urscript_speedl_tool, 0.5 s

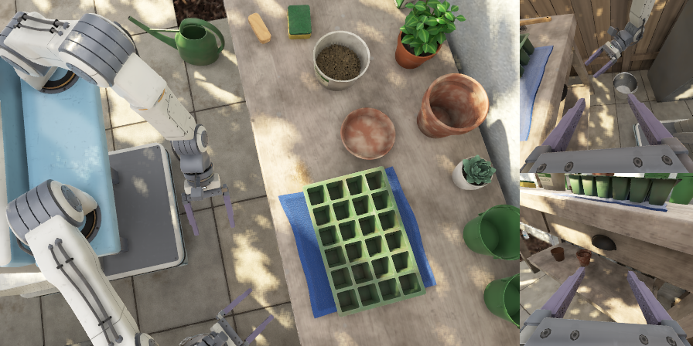R -10 1166 -93, 71 37 60, 65 1 -76, 80. L -120 1012 109, 15 69 -70, -98 0 -21, 80. Camera 1232, 0 97 24, 100 0 0

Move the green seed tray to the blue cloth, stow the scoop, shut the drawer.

halt
